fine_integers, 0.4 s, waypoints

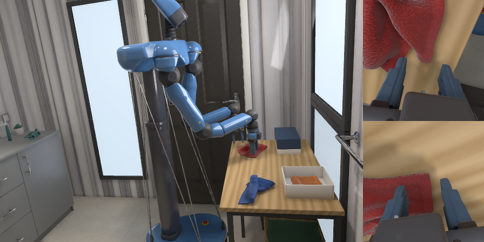R 455 106 52, 3 7 -100, -19 -98 -7, 46. L 334 273 52, 8 2 -100, -98 -15 -8, 46. Base. Camera 639 -1604 712, -34 91 -25, 94 32 -11
45546,10553,5188,-30571,2956,-342,4635,33365,27297,5169,-23385,19994,-772,4590,0,0,0

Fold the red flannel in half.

45019,11313,4000,-30600,2629,-150,4635,33117,26999,4192,-23386,20041,-791,4590,6,-19,-4
